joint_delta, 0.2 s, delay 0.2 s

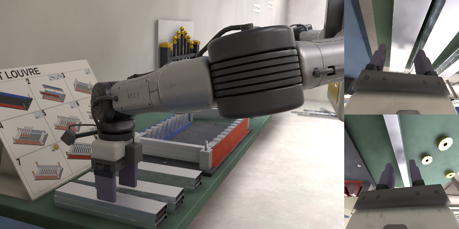R joints 97 76 -112 100 89 -74 18, 460 -490 68, 0 0 -100, 10 -99 0, 35. L joints 88 63 -103 102 86 -76 32, 501 381 58, 0 0 -100, -13 -99 0, 66. Torso joints 269. Base. Camera 199 1008 365, 29 -93 -23, -95 -30 2

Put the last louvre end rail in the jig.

R451482491479486554502489 L477493496488487522499489 B500500500
